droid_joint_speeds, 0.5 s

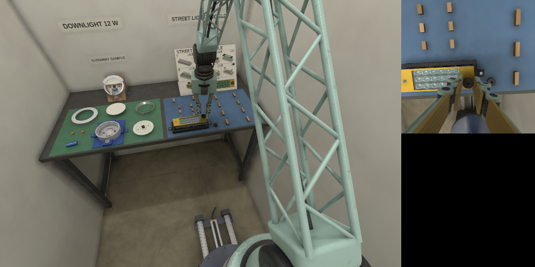R joints -1 42 106 0 32 -167, 786 19 90, 0 0 -100, -19 -98 0, 24. Torso joints 147. Camera 57 193 755, 65 -14 -74, -21 -98 0

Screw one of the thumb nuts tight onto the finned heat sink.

[0.00, 0.02, -0.02, 0.00, -0.01, 0.00, 0.92, 0.000]
